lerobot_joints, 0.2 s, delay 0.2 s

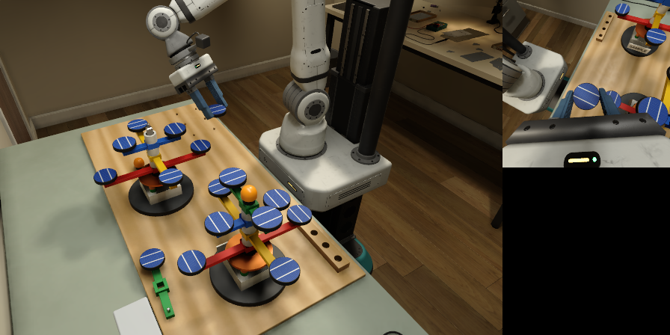R joints 10 0 117 27 88 45, 376 46 1040, -29 51 -81, 88 48 -1, 48. Torso joints 384. Camera 708 792 1508, -39 -67 -63, -87 50 0
{"j1.pos": 10.2, "j2.pos": 0.1, "j3.pos": 116.7, "j4.pos": 27.0, "j5.pos": 88.1, "j6.pos": 44.6, "grip.pos": 43, "t1.pos": 383.6}

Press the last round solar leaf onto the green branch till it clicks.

{"j1.pos": -0.5, "j2.pos": 8.0, "j3.pos": 105.6, "j4.pos": 32.0, "j5.pos": 85.4, "j6.pos": 55.2, "grip.pos": 35, "t1.pos": 383.6}
